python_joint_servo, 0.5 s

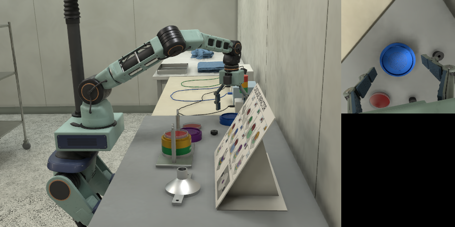R joints 8 57 60 73 -49 76 -10, 579 243 920, 1 0 -100, 88 -48 0, 123. Torso joints 305. Base. Camera 501 -1590 1442, -10 95 -28, 99 10 -4
arm.servo_j([0.133, 0.991, 1.051, 1.283, -0.850, 1.320, -0.174])
arm.gripper.move(0.123)
torso.move(0.305)
base.move(0.000, 0.000, 0.000)

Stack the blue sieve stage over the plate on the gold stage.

arm.servo_j([0.125, 1.017, 1.025, 1.306, -0.867, 1.271, -0.160])
